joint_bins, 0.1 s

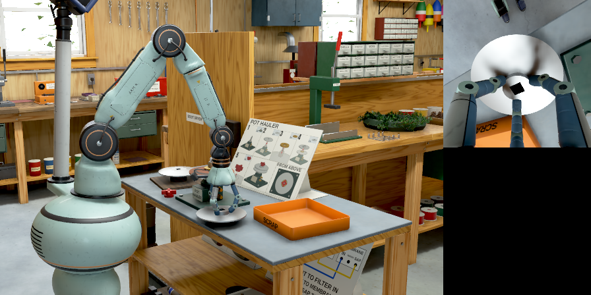R joints 21 26 127 5 22 -57, 353 -140 46, 0 1 -100, 86 51 0, 45, tips 0 -30 146, 26 16 146, -27 15 146. Torso joints 313. Base. Camera -618 -1592 615, 55 81 -20, 83 -56 -1

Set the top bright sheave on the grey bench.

128 131 128 129 125 127 55 128 128 128 128 128 128 128 128 128 128 128 128 128
